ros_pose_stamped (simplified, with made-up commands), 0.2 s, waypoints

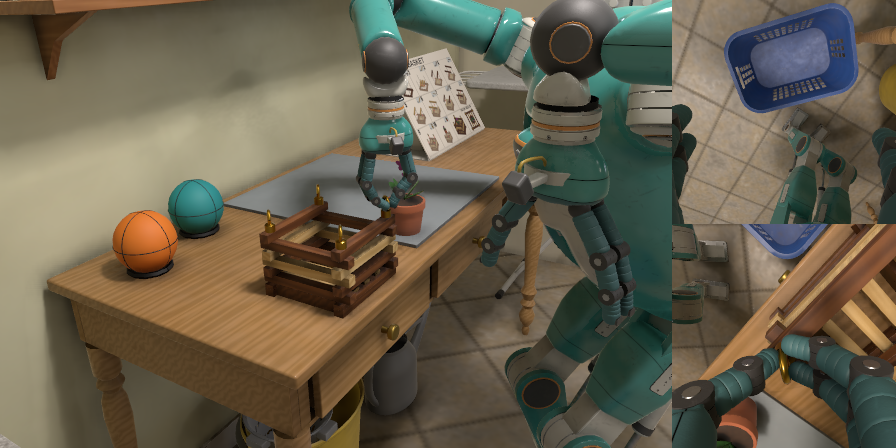R 412 -8 151, 0 -1 -100, 99 13 0, 2, tips 0 -11 145, 12 6 145, -12 10 146. L 310 424 219, 0 0 -100, 56 -83 1, 126, tips 0 75 145, 12 -74 147, -12 -74 147. Base. Camera 551 946 514, -5 -92 -39, -100 7 -5
right_pose: {position: {x: 0.4116, y: -0.0082, z: 0.1511}, orientation: {x: 0.659, y: 0.753, z: -0.002, w: 0.003}}
right_gripper: {position: 0.0019}
right_thumb: {thumb_x: 0.0000, thumb_y: -0.0107, thumb_z: 0.1449}
right_index: {index_x: 0.0115, index_y: 0.0064, index_z: 0.1445}
right_middle: {middle_x: -0.0115, middle_y: 0.0103, middle_z: 0.1464}
left_pose: {position: {x: 0.3097, y: 0.4236, z: 0.2187}, orientation: {x: 0.956, y: 0.293, z: 0.000, w: 0.003}}
left_gripper: {position: 0.1261}
left_thumb: {thumb_x: 0.0000, thumb_y: 0.0751, thumb_z: 0.1454}
left_index: {index_x: 0.0115, index_y: -0.0740, index_z: 0.1466}
left_middle: {middle_x: -0.0115, middle_y: -0.0740, middle_z: 0.1466}
base: {forward: 0.0000, left: 0.0000, turn_left: 0.000}

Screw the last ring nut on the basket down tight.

right_pose: {position: {x: 0.4146, y: -0.0091, z: 0.1511}, orientation: {x: 0.833, y: 0.553, z: -0.003, w: 0.003}}
right_gripper: {position: 0.0000}
right_thumb: {thumb_x: 0.0000, thumb_y: -0.0069, thumb_z: 0.1438}
right_index: {index_x: 0.0115, index_y: 0.0050, index_z: 0.1438}
right_middle: {middle_x: -0.0115, middle_y: 0.0072, middle_z: 0.1453}
left_pose: {position: {x: 0.3100, y: 0.4236, z: 0.2188}, orientation: {x: 0.956, y: 0.293, z: 0.000, w: 0.003}}
base: {forward: -0.0001, left: 0.0001, turn_left: 0.000}
